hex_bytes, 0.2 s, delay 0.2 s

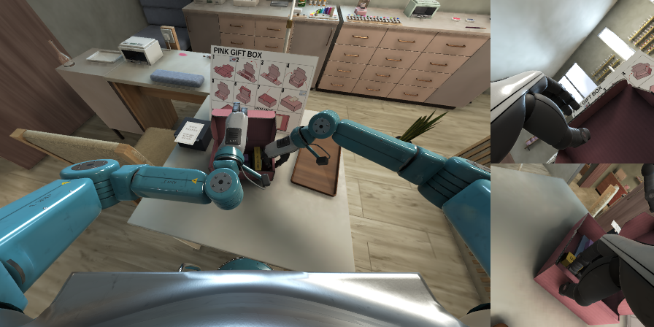R 97 490 325, -3 100 3, -100 -3 5, 3, tips 15 36 124, 21 53 125, 2 54 125. L -11 325 358, 5 57 82, -4 82 -57, 34, tips 15 -22 124, 21 -71 126, 4 -72 125. Base. Head 0 56. Camera 1322, 0 83 56, 100 0 0

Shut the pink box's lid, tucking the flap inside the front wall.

800800800800800800FFF800800800800800800800800800800800800800800800A40800800800800800800800800800800800800800800
